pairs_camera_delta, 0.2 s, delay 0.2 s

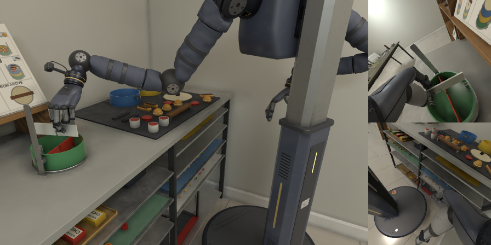R 456 -25 1213, 15 99 3, -97 14 19, 96, tips 15 -12 123, 21 106 124, 4 106 125, -13 107 122, -28 104 102. L -384 16 825, -9 93 35, 15 -33 93, 0, tips 15 -38 124, 23 -53 125, 7 -54 125, -10 -41 59, -21 -40 53. Base. Camera 1253, 0 -92 -39

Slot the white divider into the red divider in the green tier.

R: position x=+0 y=+0 z=+0 thumb thumb_x=+0 thumb_y=+0 thumb_z=+0 index index_x=+0 index_y=+0 index_z=+0 middle middle_x=+0 middle_y=+0 middle_z=+0 ring ring_x=+0 ring_y=+0 ring_z=+0 little little_x=+0 little_y=+0 little_z=+0 | L: position x=+0 y=+13 z=+5 rotation rx=+0.0 ry=+0.0 rz=+0.2 grip=-1 thumb thumb_x=+1 thumb_y=-5 thumb_z=-1 index index_x=-1 index_y=+4 index_z=-1 middle middle_x=+0 middle_y=+3 middle_z=-1 ring ring_x=+0 ring_y=+0 ring_z=+0 little little_x=+0 little_y=+0 little_z=+0 | base forward=+0 left=+0 turn_left=+0.0
